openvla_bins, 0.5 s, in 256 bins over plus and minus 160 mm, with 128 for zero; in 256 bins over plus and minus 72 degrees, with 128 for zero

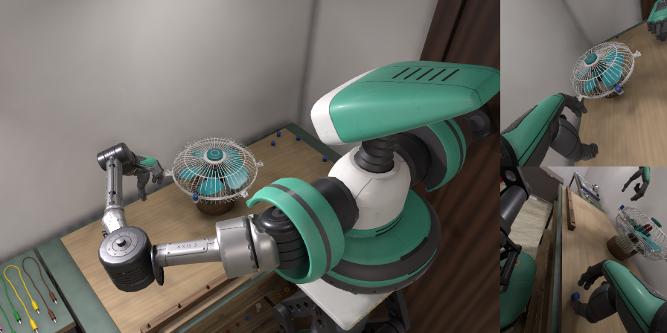R 231 156 1497, -5 75 66, -99 7 -15, 28, tips 15 25 124, 23 68 126, 6 68 125, -10 40 66, -21 39 59. L -284 61 1303, -4 74 67, -34 62 -71, 60, tips 15 -9 125, 24 -84 126, 7 -84 125, -10 -40 66, -21 -40 59. Base. Camera 1159, 4 -74 -67

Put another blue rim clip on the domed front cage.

127 133 135 128 128 128 73 128 128 128 128 128 128 128 128 128 128 128 128 128 128 128 128 128 128 128 128 128 160 128 128 128 128 128 128 128 128 128 128 128 128 128 128 128 128 128 128
